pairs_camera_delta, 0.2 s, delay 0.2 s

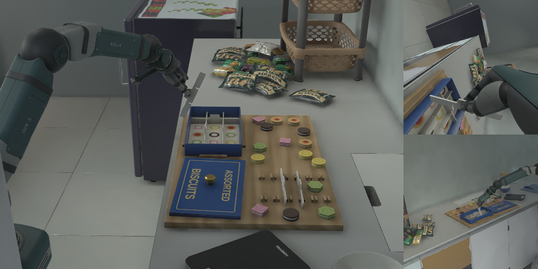R -45 -130 1696, 53 72 44, 1 -52 85, 0, tips 15 40 125, 16 53 126, 7 45 65. Base. Camera 783, -1 -90 -44

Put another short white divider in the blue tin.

position x=+16 y=+19 z=+8 rotation rx=+2.3 ry=+2.2 rz=+3.6 thumb thumb_x=+1 thumb_y=+10 thumb_z=-3 index index_x=+1 index_y=-6 index_z=-2 middle middle_x=+0 middle_y=+0 middle_z=+0 | base forward=+0 left=+0 turn_left=+0.0
